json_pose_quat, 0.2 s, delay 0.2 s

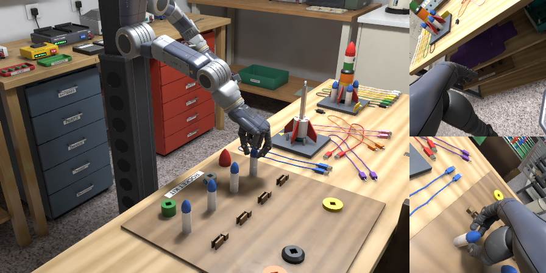R 455 -269 882, 0 -2 -100, 100 0 0, 19, tips 14 28 124, 24 64 125, 6 61 124, -10 43 56, -22 42 51. L 125 254 856, 0 0 -100, -100 0 0, 96, tips 15 12 123, 21 -106 124, 4 -106 125, -13 -107 122, -28 -104 102. Base. Camera 724 -1224 1428, -36 82 -45, 92 39 -1
{"right": {"position": [0.455, -0.269, 0.882], "rotation": [0.007, 0.706, 0.708, -0.007], "gripper": 0.019, "thumb": [0.014, 0.028, 0.124], "index": [0.024, 0.064, 0.125], "middle": [0.006, 0.061, 0.124], "ring": [-0.010, 0.043, 0.056], "little": [-0.022, 0.042, 0.051]}, "left": {"position": [0.125, 0.254, 0.856], "rotation": [0.000, -0.706, 0.709, 0.002], "gripper": 0.096, "thumb": [0.015, 0.012, 0.123], "index": [0.021, -0.106, 0.124], "middle": [0.004, -0.106, 0.125], "ring": [-0.013, -0.107, 0.122], "little": [-0.028, -0.104, 0.102]}, "base": [0.000, 0.000, 0.000]}

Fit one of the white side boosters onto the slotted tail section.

{"right": {"position": [0.454, -0.268, 0.920], "gripper": 0.030, "thumb": [0.014, 0.023, 0.124], "index": [0.024, 0.069, 0.125], "middle": [0.006, 0.068, 0.125], "ring": [-0.010, 0.041, 0.062], "little": [-0.021, 0.039, 0.057]}}
